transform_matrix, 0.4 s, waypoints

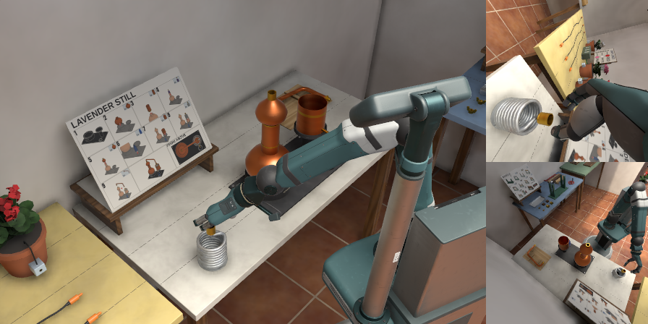R 323 440 193, 57 8 -82, -14 99 0, 47, tips 15 16 125, 21 77 126, 4 78 125. Base. Camera -605 764 1264, 69 -31 -66, -41 -91 0
matrix: -0.812 -0.140 0.566 0.323 -0.115 0.990 0.080 0.440 -0.572 0.000 -0.820 0.193; gripper: 0.047; thumb: 0.015 0.016 0.125; index: 0.021 0.077 0.126; middle: 0.004 0.078 0.125
base: 0.000 0.000 0.000

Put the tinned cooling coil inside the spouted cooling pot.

matrix: -0.810 -0.137 0.571 0.326 -0.125 0.990 0.060 0.441 -0.573 -0.023 -0.819 0.183; gripper: 0.039; thumb: 0.015 0.024 0.124; index: 0.021 0.072 0.125; middle: 0.004 0.075 0.125
